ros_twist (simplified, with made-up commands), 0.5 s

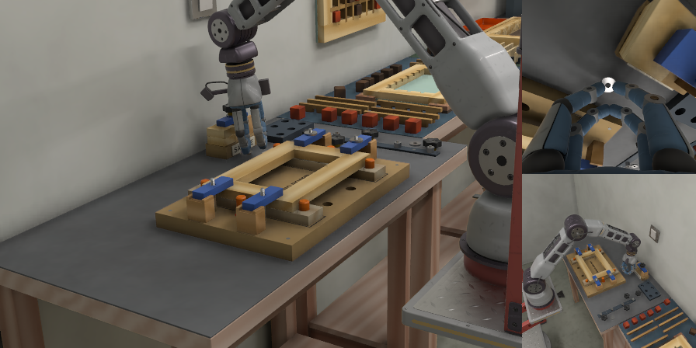R 901 -109 9, -11 -6 -99, 51 -86 0, 9, tips 18 -12 147, 18 13 147, -18 6 143, -18 -5 143. Base. Camera -60 1215 531, 55 -77 -34, -82 -57 -5

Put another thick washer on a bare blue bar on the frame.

twist: {linear: {x: -0.087, y: 0.177, z: 0.070}, angular: {x: 0.00, y: 0.00, z: 0.00}}
gripper: {position: 0.000}
thumb: {thumb_x: 0.000, thumb_y: 0.000, thumb_z: 0.000}
index: {index_x: 0.000, index_y: 0.000, index_z: 0.000}
middle: {middle_x: 0.000, middle_y: 0.000, middle_z: 0.000}
ring: {ring_x: 0.000, ring_y: 0.000, ring_z: 0.000}
cmd_vel: {linear: {x: 0.000, y: 0.000}, angular: {z: 0.000}}
